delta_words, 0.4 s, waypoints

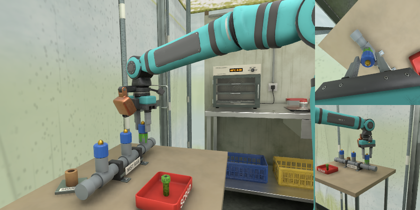R -60 163 759, 0 100 1, 69 0 -72, 46. Camera 277, 0 10 99, 100 3 0

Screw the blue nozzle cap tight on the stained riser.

R right 0 ccw 7 close 40
